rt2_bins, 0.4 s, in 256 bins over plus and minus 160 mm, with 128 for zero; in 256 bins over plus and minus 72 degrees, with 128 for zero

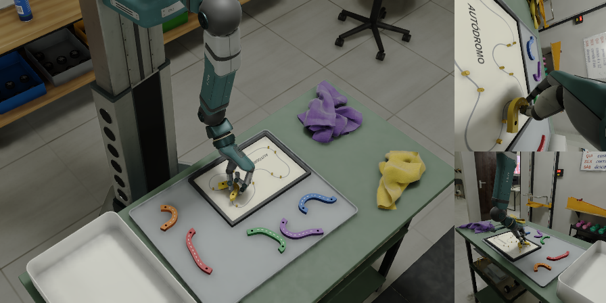R 486 -132 46, 16 -46 -87, 96 28 2, 3, tips 15 34 125, 16 59 126, 6 44 67. Camera 1116 -916 1379, -42 50 -76, 75 66 1

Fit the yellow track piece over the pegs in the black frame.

0 127 129 122 127 129 129 255 128 128 128 128 128 128 128 128 128
